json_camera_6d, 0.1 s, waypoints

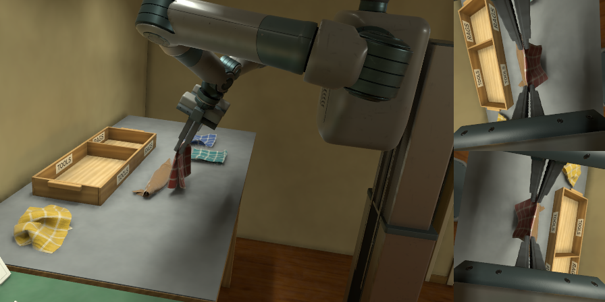R -126 -46 1404, -50 85 14, -87 -50 -5, 4. L -143 -9 1293, -47 78 42, 87 50 5, 6. Base. Camera 604, 10 -94 -34
{"right": {"position": [-0.126, -0.046, 1.404], "rotation": [-0.029, 0.151, -0.988, -0.865, -0.499, -0.050], "gripper": 0.004}, "left": {"position": [-0.143, -0.009, 1.293], "rotation": [0.174, -0.386, 0.906, 0.866, 0.498, 0.047], "gripper": 0.006}, "base": [0.000, 0.000, 0.000]}

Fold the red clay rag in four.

{"right": {"position": [-0.124, -0.058, 1.447], "rotation": [-0.026, 0.156, -0.987, -0.844, -0.533, -0.062], "gripper": 0.000}, "left": {"position": [-0.142, -0.021, 1.336], "rotation": [0.178, -0.390, 0.903, 0.847, 0.529, 0.062], "gripper": 0.007}, "base": [0.000, 0.000, 0.000]}
